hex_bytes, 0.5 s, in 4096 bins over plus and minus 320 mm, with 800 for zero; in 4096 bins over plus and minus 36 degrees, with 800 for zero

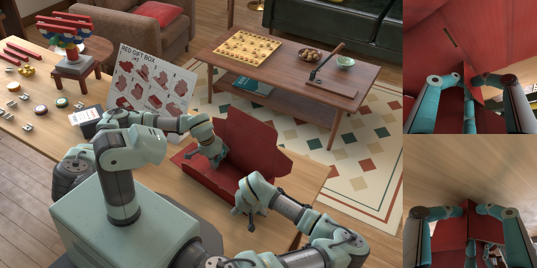R 151 1036 784, 0 91 41, -86 -20 46, 33, tips 0 -23 134, 19 10 142, -24 17 139. L 61 1029 999, 28 93 23, -78 8 62, 0, tips 0 10 131, 6 -5 132, -5 -5 132. Base. Camera 1806, 0 67 74, 100 0 0

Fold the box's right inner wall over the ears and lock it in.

800802802800800800EE680085F7BB7D87ED79C8327DC7B7800800800800800800EC5800800800800800800800800800800800800
